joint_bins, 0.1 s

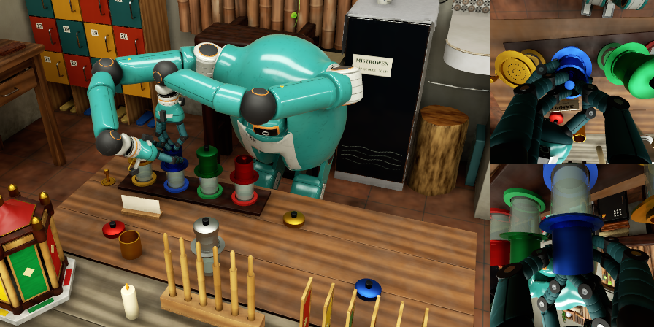R joints 104 70 -87 93 145 -101 151, 365 -201 887, -79 29 -54, -34 -94 0, 47, tips 0 -33 145, 12 33 146, -12 31 146. L joints 126 8 -69 80 -85 95 -168, 364 -197 923, 0 -1 -100, -5 100 -1, 4, tips 0 11 145, 12 -13 147, -12 -8 146. Torso joints 385. Base. Camera 1443 648 1723, -74 -41 -54, -47 88 -2

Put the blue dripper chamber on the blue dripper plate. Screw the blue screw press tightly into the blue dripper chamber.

128 128 128 128 128 128 128 66 128 128 128 128 128 128 128 128 128 129 127 128 127 128 128 141 18 128 130 128 128 126 128 128 127 128 128 128 128 128
